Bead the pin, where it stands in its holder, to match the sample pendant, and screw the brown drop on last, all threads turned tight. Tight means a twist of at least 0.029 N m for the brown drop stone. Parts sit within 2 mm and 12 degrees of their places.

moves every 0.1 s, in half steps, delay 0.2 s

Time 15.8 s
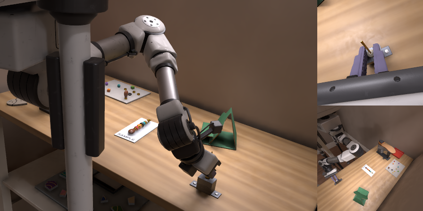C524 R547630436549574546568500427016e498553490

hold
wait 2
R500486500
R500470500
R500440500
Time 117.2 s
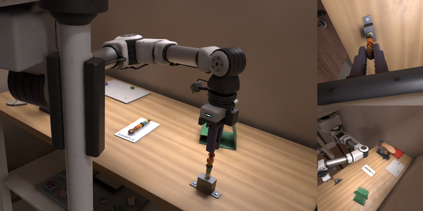C524 R545610435500600500561500579015e486568499

hold
hold
R500500500500476500500
R500500500500430500500
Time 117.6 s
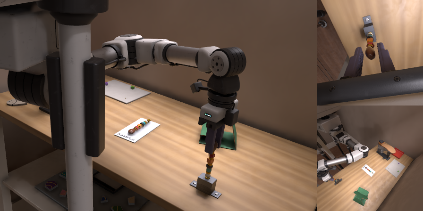C524 R545610435500600500561500579029e486568499

R500500500500394500500e492452504
R500500500500382500500
R500498500498380499500
R500500500498378499500
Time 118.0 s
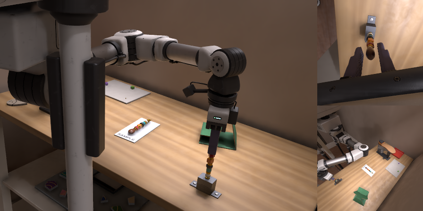C524 R545611435500600500515500599029e485564499

R499500502498378499500
R500500500500380500500
R500500500500380500500
R500500500498378499500
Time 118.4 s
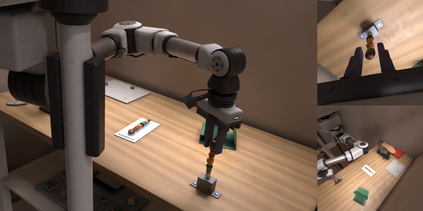C524 R545610434500600500437500578029e484558499

R500498500498378499500
R500498500498378499500
R500500500498380499500
R499500502498380499500
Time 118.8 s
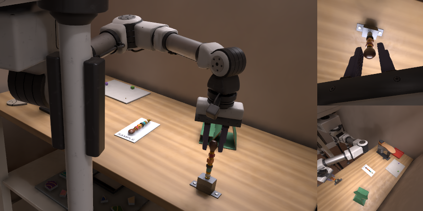C524 R545610434500600500400500505029e484554499

R500500500498380499500
R500500500500378500500
R501500498497378500500e503498497
R500500500498380499500
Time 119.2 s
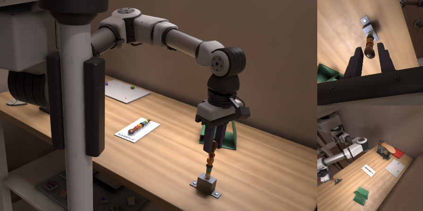C524 R545610434500600500429500430029e483549499

R500500500498380499500
R499500502500380500500
R500500500498378499500
R502500501498378499500
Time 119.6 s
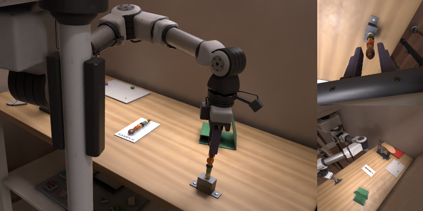C524 R545610434500600500504500400029e483547498

R500500500498378499500
R500498500500380500500
R500500500500380500500e499484494
R500500500498380499500
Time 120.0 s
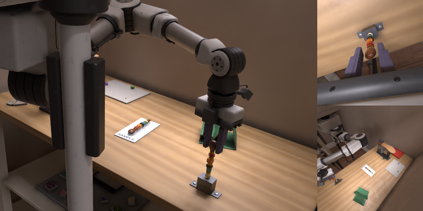C524 R545610434500600500577500436029e482540497

R500500500498378499500e500508503
R500498500498378499500e502506501
R501500498497404500471
R500500500500448500500
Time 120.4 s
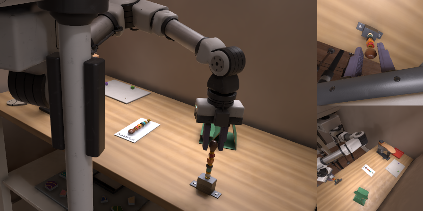C524 R545610434501600500599499514029e481537496

hold
hold
hold
hold
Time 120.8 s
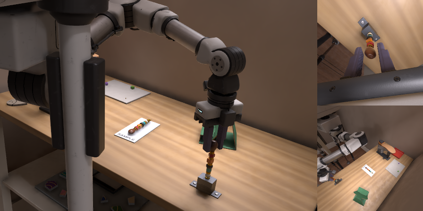C524 R545610434500600500589499546029e481537496

hold
hold
R500500500500526500500
R500500500500570500500
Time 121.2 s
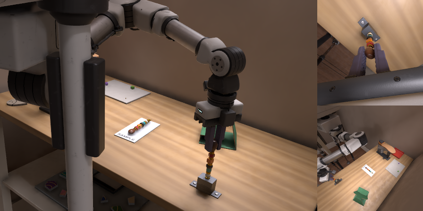C524 R545610434500600500589499546018e481537496

R500500500500604500500
R500500500502618501500e504538511
R500500500502620501500
R500500500502622501500
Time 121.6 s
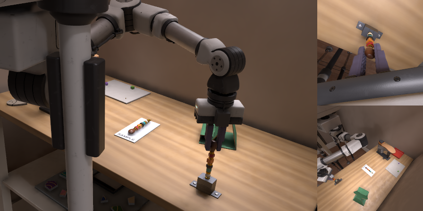C524 R545610434501600500600499498017e482540497

R500500500500622500500
R500500500500622500500
R500500500502620501500
R500500500502620501500e509532502
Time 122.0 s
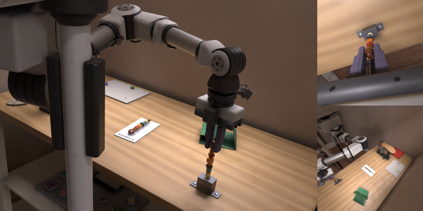C524 R545610435500600500565500424017e482547498

R500500500502620501500
R500500500500622500500
R498500499500622500500
R498500499500620500500
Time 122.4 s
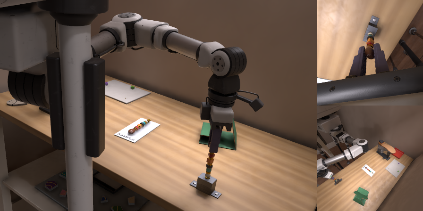C524 R545610435500600500488500401016e483552499

R500500500502620501500
R500500500502622501500e504522501
R500500500502622501500
R500500500500620500500
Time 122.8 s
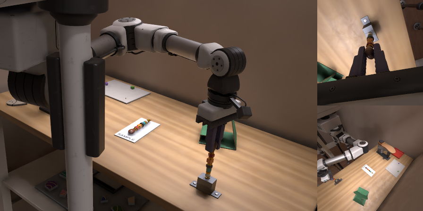C524 R545610434500600500418500442016e484556499

R500500500502620501500
R500500500502622501500e502518501
R500500500502622501500
R500500500502620501500
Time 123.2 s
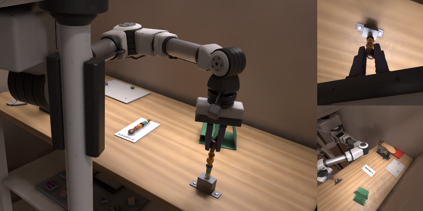C524 R545610434500600500402500522016e484560500

R500500500502620501500
R500500500502622501500e502516501
R500500500502622501500
R500500500502620501500
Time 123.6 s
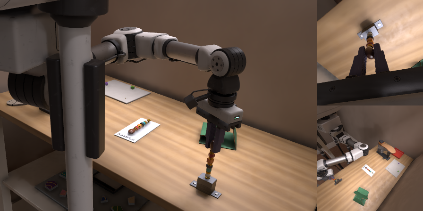C524 R545610434500600500451500587016e485563499

R500500500502620501500e503518500
R500500500500622500500
R500500500500596500500
R500500500500552500500
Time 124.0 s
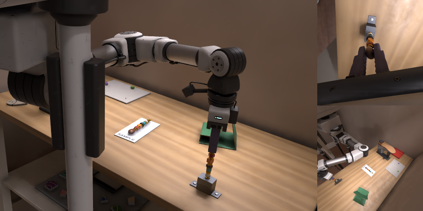C524 R545610435500600500531500595016e485566499

hold
hold
hold
R500500500500500500513
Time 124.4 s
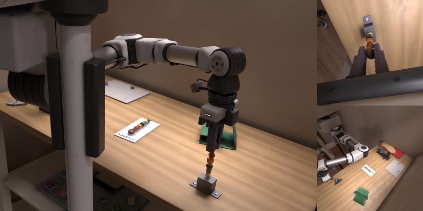C524 R545610435500600500561500579016e485567499

hold
hold
hold
R500500500500476500500
R500500500500434500500
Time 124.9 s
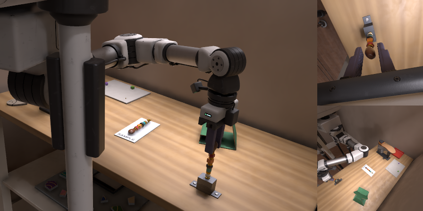C524 R545610435500600500561500579029e485567499

R500500500500398500500
R498500499500384500500
R498500499498384499500
R500500500498384499500e496492502
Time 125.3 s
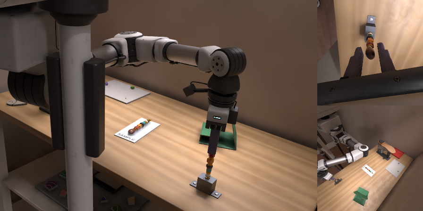C524 R545610435500600500517500599029e485566499

R502500501500382500500
R502500501500382500500
R500498500498384499500
R498500499498384499500e495490503
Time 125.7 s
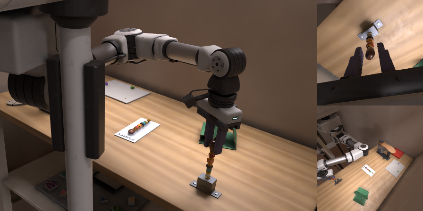C524 R545611435500600501440499580029e485563499

R500500500498384499500
R500500500500382500500
R500500500500382500500
R500500500498384499500
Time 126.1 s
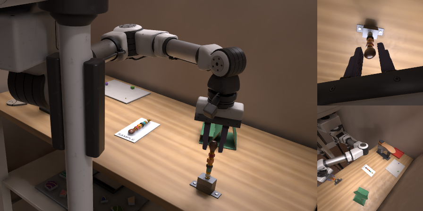C524 R545610434500600500401500513029e485560499

R500500500498384499500
R499500502498384499500e497490500
R500500500498382499500
R500500500498382499500
